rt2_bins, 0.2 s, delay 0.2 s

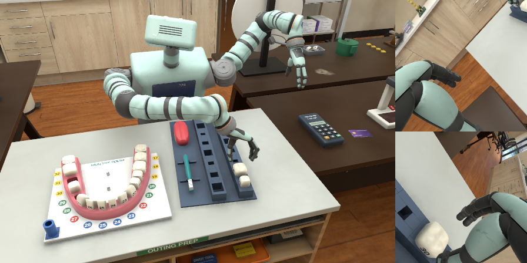R 654 122 96, 23 -3 -97, 11 99 0, 53, tips 12 6 105, 18 72 106, 4 73 105. L 417 415 221, 0 0 -100, -100 0 0, 81, tips 13 10 103, 18 -89 104, 3 -90 105. Base. Camera 1342 -210 733, -79 21 -58, 26 97 0

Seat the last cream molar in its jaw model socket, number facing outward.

0 128 128 128 128 128 128 85 128 128 128 128 128 128 128 128 128 128 128 128 128 128 128 0 128 128 128 128 128 128 128 128 128 128 128 128
